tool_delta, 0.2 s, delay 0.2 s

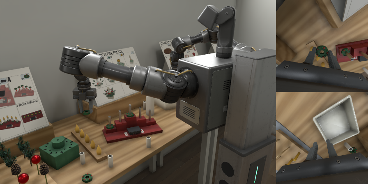R 246 540 1499, 0 100 0, -97 0 -25, 30. L -279 527 1115, -1 100 0, 100 1 -9, 39. Base. Camera 1432, -1 36 93, 100 2 0

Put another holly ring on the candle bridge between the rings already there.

R500500500500500500500 L501590463499500573490 B500500500
